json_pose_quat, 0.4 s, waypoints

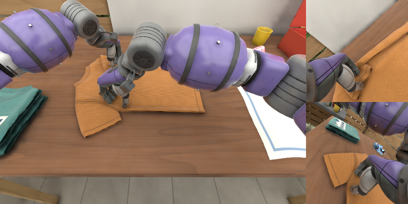R 504 111 16, 0 0 -100, 42 91 0, 36, tips 15 21 124, 21 72 126, 4 72 126, -13 73 122. L 703 146 18, 0 0 -100, -98 21 0, 26, tips 15 -26 124, 21 -67 126, 4 -67 125, -13 -66 122. Base. Head 0 49. Camera 209 0 350, 66 0 -75, 0 -100 0
{"right": {"position": [0.504, 0.111, 0.016], "rotation": [0.001, 0.217, 0.976, 0.002], "gripper": 0.036, "thumb": [0.015, 0.021, 0.124], "index": [0.021, 0.072, 0.126], "middle": [0.004, 0.072, 0.126], "ring": [-0.013, 0.073, 0.122]}, "left": {"position": [0.703, 0.146, 0.018], "rotation": [0.001, -0.629, 0.777, 0.000], "gripper": 0.026, "thumb": [0.015, -0.026, 0.124], "index": [0.021, -0.067, 0.126], "middle": [0.004, -0.067, 0.125], "ring": [-0.013, -0.066, 0.122]}, "base": [0.000, 0.000, 0.000], "head": [-0.001, 0.851]}

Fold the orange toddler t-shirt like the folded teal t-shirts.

{"right": {"position": [0.504, 0.110, 0.013], "rotation": [0.000, 0.217, 0.976, 0.000], "gripper": 0.038, "thumb": [0.015, 0.020, 0.125], "index": [0.020, 0.073, 0.126], "middle": [0.005, 0.072, 0.126]}, "left": {"position": [0.709, 0.144, 0.017], "gripper": 0.014, "thumb": [0.015, -0.032, 0.124], "index": [0.021, -0.058, 0.126], "middle": [0.004, -0.061, 0.125], "ring": [-0.013, -0.057, 0.122]}}
